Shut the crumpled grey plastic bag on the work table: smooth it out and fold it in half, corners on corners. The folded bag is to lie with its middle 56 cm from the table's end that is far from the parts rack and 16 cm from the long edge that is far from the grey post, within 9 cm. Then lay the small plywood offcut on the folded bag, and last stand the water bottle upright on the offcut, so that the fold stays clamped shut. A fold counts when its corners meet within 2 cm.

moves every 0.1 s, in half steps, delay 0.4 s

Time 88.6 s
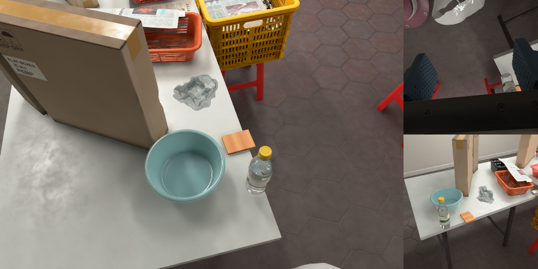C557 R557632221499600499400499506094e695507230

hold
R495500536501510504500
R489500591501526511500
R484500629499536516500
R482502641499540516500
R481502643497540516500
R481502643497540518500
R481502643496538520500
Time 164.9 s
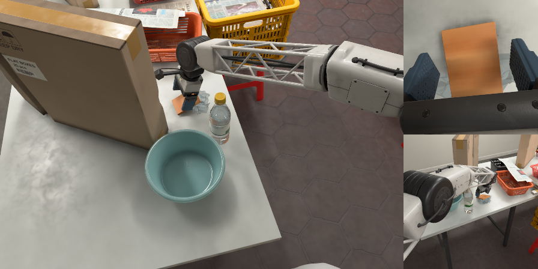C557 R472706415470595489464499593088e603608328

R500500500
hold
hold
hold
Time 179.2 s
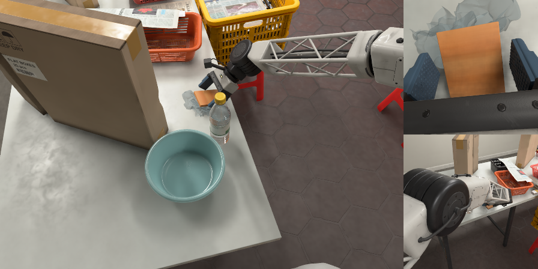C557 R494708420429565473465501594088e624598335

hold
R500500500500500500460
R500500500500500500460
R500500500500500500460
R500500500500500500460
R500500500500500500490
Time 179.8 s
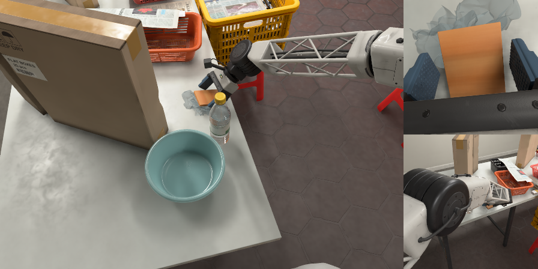C557 R494707420429565473465501594088e624598335

R500500500500500500490
R500500500500500500490
R500500500500500500490
hold
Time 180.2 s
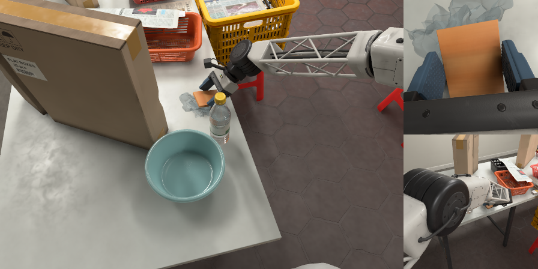C557 R494707420429565473465501594069e624598335

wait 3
R496484499502500492500
R492470498507500485500
R487464494508498481500
R484478491508498480500
R475484486508498480500
R470492482508500480500
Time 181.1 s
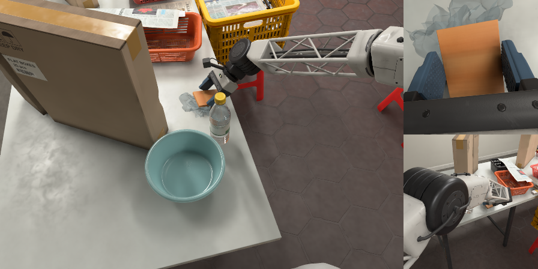C557 R493704420432569474465501594069e623595334

R468498482508500480500
R468500482508500481500
R479498487505500489500
hold
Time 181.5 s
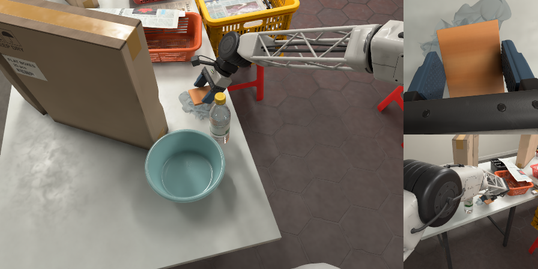C557 R489700417443579478464501593069e619593331

hold
R500500500
R500500500
hold
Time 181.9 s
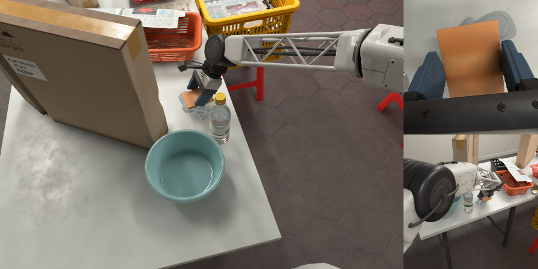C557 R484701415450585481464500593069e615594329

R498506493
R496514484499500504500
R496518484
R497516491
R499516498
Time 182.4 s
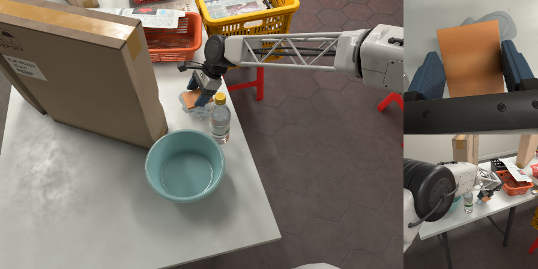C557 R484701414450585481464500593069e615594328

R500516500
R500516500
R499516498
R500518500
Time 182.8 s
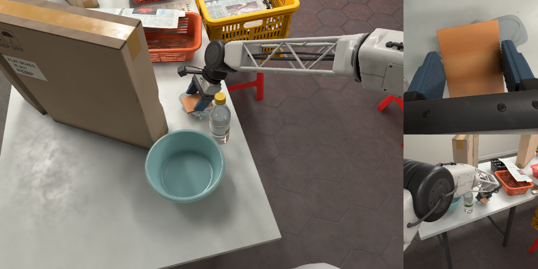C557 R484704412449584481464500593069e615595328

R500516500
R500512500
hold
hold
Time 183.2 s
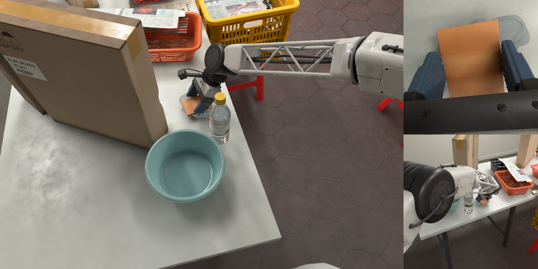C557 R484707412449584481464500593069e614596328

hold
hold
hold
hold
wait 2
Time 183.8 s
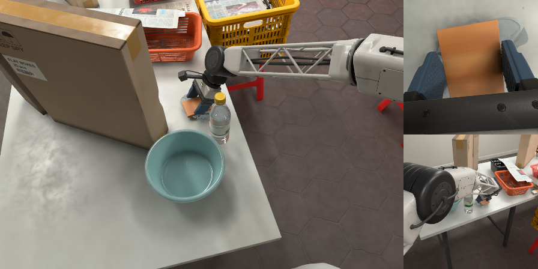C557 R484709412449584481464500593069e614597329

R500506500
R500512500
R500516500
R501518498
R499520498
R498522499
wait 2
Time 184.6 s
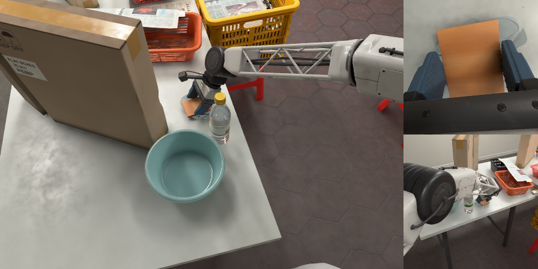C557 R484710412449584480464500593069e614598329

hold
hold
hold
hold
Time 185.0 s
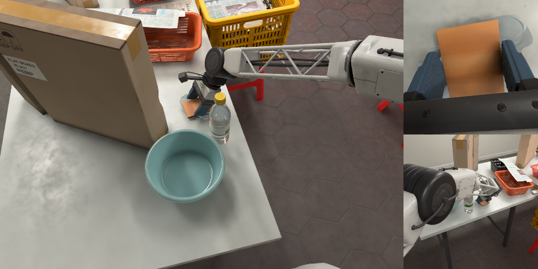C557 R484711412449584481464500593069e613598329

hold
hold
hold
hold
hold
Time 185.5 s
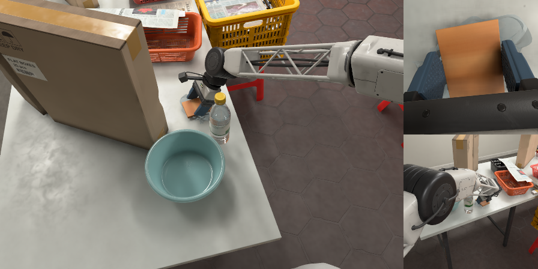C557 R484711412449584480464500593069e613598329

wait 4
R501512498
R501506498
R501502498
R499498498
hold
hold
hold
R500502500
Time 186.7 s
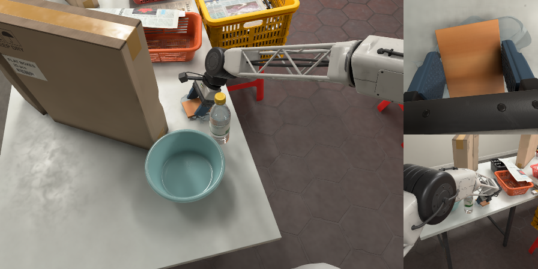C557 R484710412449584481464500593069e613598329

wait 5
R500496500
R500490500
R498486499
R498484499
R500484500
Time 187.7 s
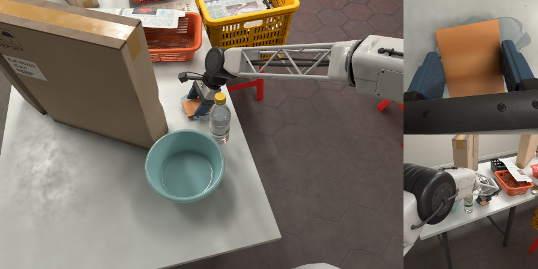C557 R484710412449584480464500593069e614597329

R499484502
hold
hold
hold
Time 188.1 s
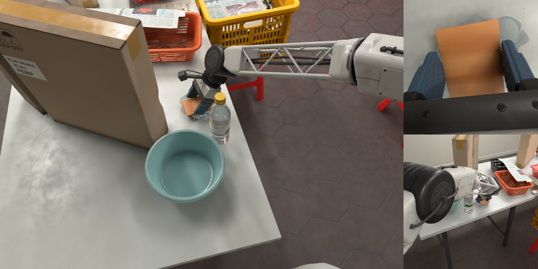C557 R484707412449584481464500593069e614596328

hold
hold
hold
hold
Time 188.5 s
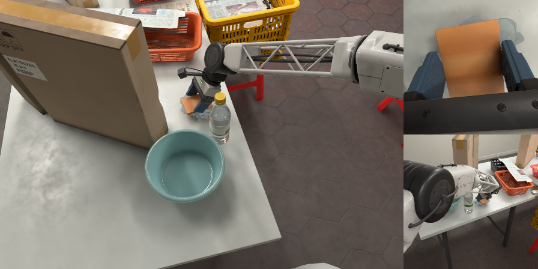C557 R484706412449584481464500593069e614595328

R501506498
R501510498500498500525
R500508500
R499502502500500500500
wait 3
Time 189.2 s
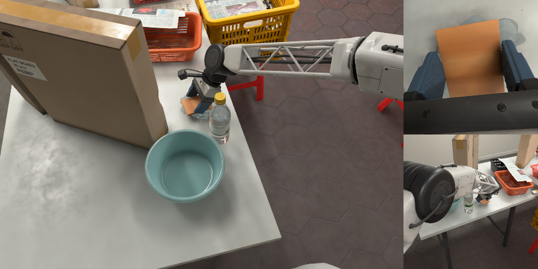C557 R484707412449584480463500593069e614596328

hold
hold
hold
R500498500
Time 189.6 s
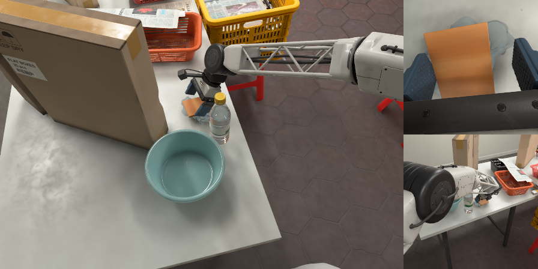C557 R484707412449584480464500593094e614596328

R500492500
R500466500
R500438500
R498416499499502502500
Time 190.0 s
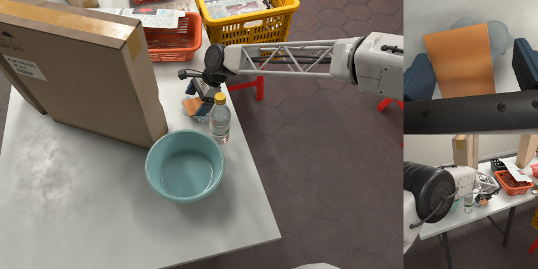C557 R484707412449584480464500593094e614596328

R496410499499506504500e518462482
R494404498499508504500
R494412498499506504500
R494444498499504502500
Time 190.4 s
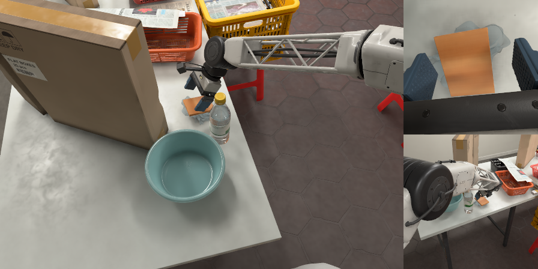C557 R483696412448583480464500593094e616590327

R498478499
hold
hold
hold
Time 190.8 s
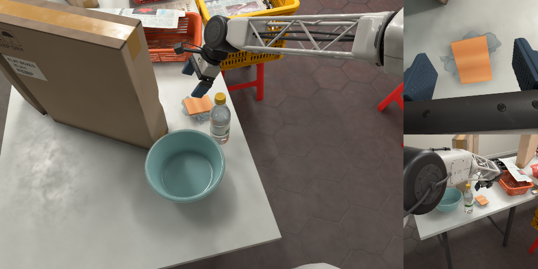C557 R482679412445582482469500595094e619583323

R507458490502510499500
R517414478507520498495
R525388468509526499500
R533406462509530497492
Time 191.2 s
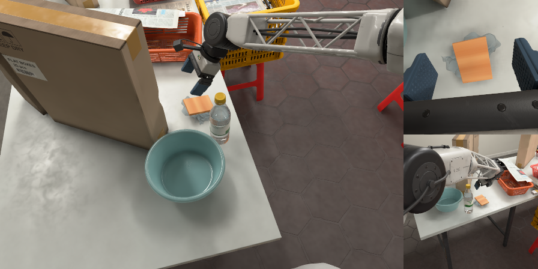C557 R482678411446582482469500595094e619583323

R538414451511532499500
R543424442511534499497
R548444433504534501500
R551462428497534503497
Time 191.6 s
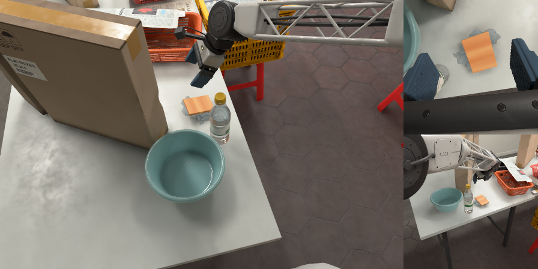C557 R487660405445583497486495599086e627565312

R553488424489534503500
R549504429482530503500
R532508456487518502500
hold
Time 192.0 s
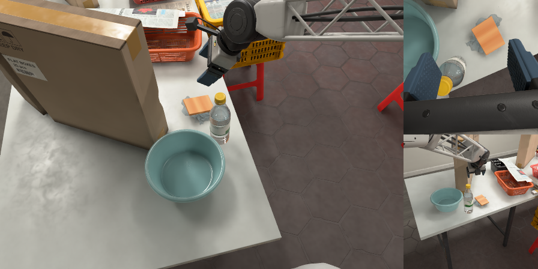C557 R497647392445582513511492599080e639547297

hold
hold
hold
R496530501
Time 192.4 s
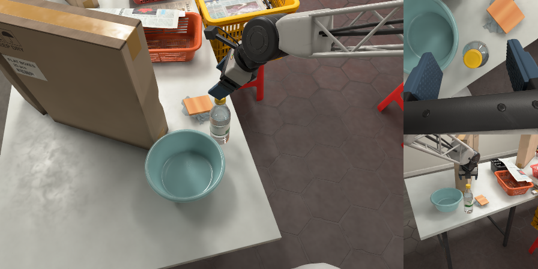C557 R504648382445582514525500597080e645541290

R492560500
R492572498
R496560501
R498556501
R500554500
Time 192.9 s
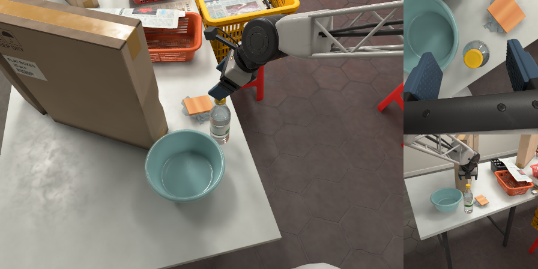C557 R503652382445583514525500597080e643543291

R501532498
R501512498
hold
hold
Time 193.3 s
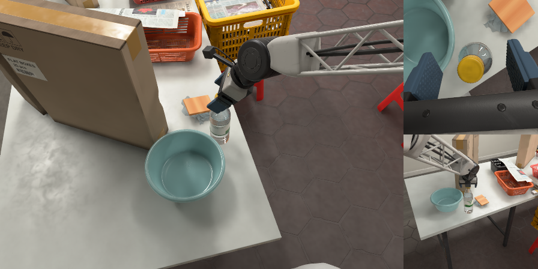C557 R502665382445583514525500597080e639548294

R500500500500500500460
R500500500500500500460
R500500500500500500460
R500500500500500500460
R500500500500500500460
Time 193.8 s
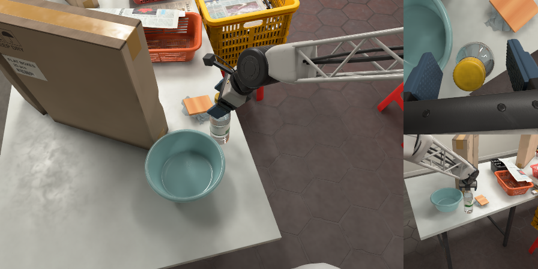C557 R502668382445583514525500597080e639549294

R500500500500500500460
hold
hold
hold
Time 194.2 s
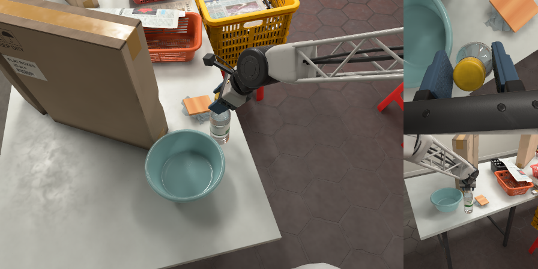C557 R502668382445583514525500597040e639549294

hold
hold
hold
R501494509
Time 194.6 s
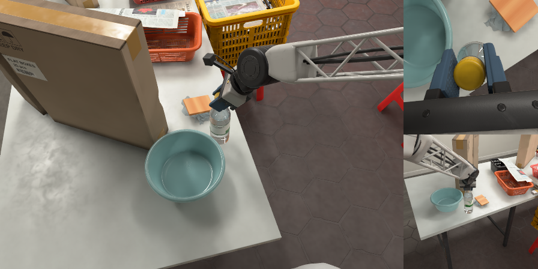C557 R502667382445583514525500597031e639548294

R503488518
R507488531
R511490539
R510496541
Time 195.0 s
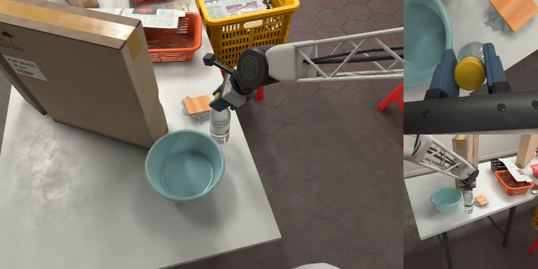C557 R502667382445583514525500597031e639549294

R503498537
R495500530
R491498522
R488496517
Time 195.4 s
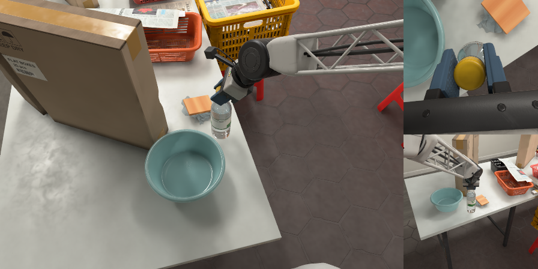C557 R504666390445583514525500597031e639550298

R485496516
R483498516
R483498516
R485498516
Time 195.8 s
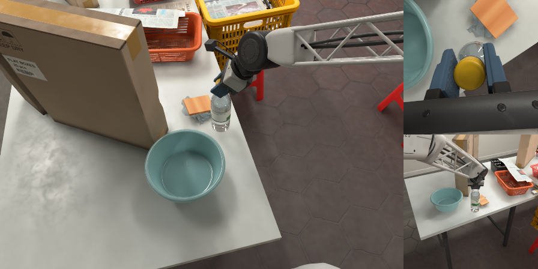C557 R503666394446583514525500597031e637552301

R485498516
R485500516
R485498516
R483496516
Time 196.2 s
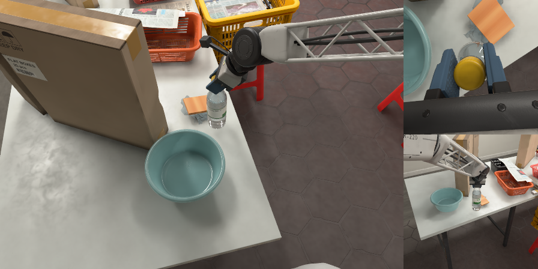C557 R499666398446583514525500597031e635555303

R483496516
R483498516
R485500514
R491498510
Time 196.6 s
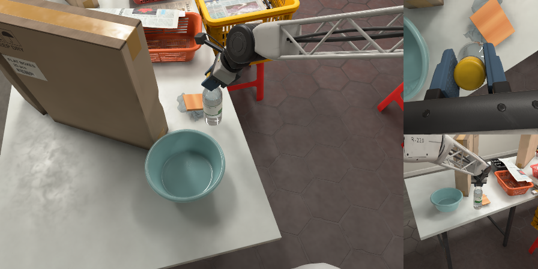C557 R496666401446583514525500597031e632558306

hold
hold
hold
R506492494
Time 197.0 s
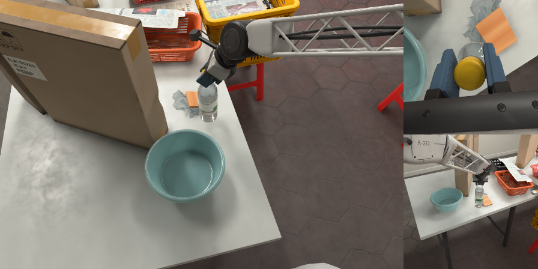C557 R492666404446583514525500597031e630560308

R511482491
R509464492
R502452499
R497444503
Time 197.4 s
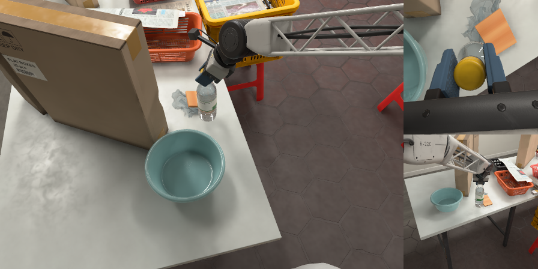C557 R492666405445583514525500597031e630560307

R493446508
R483460516
R473476525
R465490531
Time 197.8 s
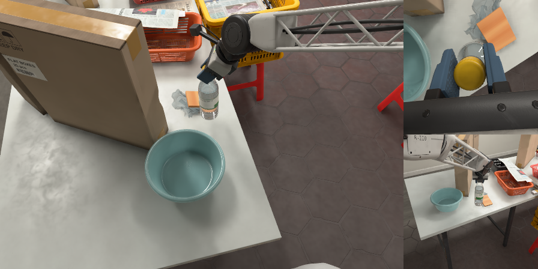C557 R494659403446583514525500597031e633556305

R460496536
R455500538
R454498540
R457498539
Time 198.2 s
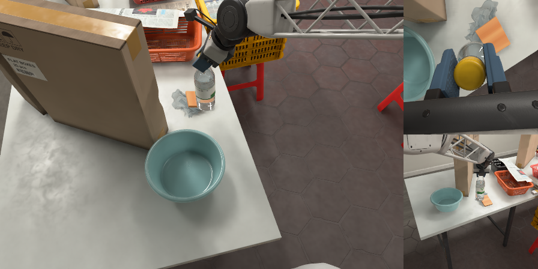C557 R489652407446583514525500597031e630558308

R460500536
R474500523
hold
hold
